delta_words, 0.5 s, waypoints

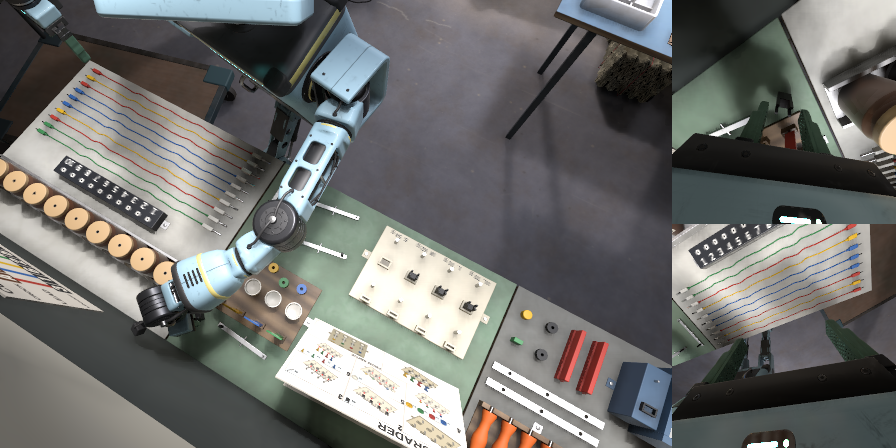R -629 726 677, 0 100 0, -78 0 63, 110. L -380 1039 86, 0 100 0, -30 0 95, 43. Base. Camera 1107, 0 95 31, 100 0 0

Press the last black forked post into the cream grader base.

R right 0 L down 35 B500500500
